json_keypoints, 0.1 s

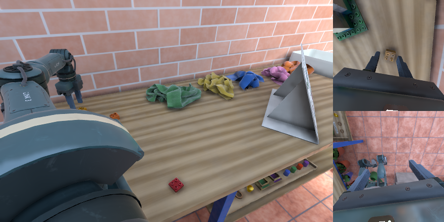R 330 -301 278, 0 0 -100, 0 -100 0, 110. L 122 822 54, -2 2 -100, 67 75 0, 47. Base. Head 54 34. Camera 82 71 445, 49 67 -57, 81 -59 0
{"right": {"points": [329.9, -301.2, 397.9, 330.0, -236.1, 278.0, 329.8, -366.1, 277.8]}, "left": {"points": [124.3, 819.7, 173.6, 144.0, 847.1, 53.7, 99.3, 796.9, 53.7]}, "base": [0.0, 0.0, 0.000], "head": [0.940, 0.601]}

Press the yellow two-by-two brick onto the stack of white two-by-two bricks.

{"right": {"points": [329.9, -301.3, 397.8, 329.9, -236.2, 277.8, 329.7, -366.2, 277.8]}, "left": {"points": [123.1, 822.7, 168.7, 146.4, 847.7, 48.8, 100.4, 798.7, 48.5]}, "base": [-0.1, 0.0, 0.000]}
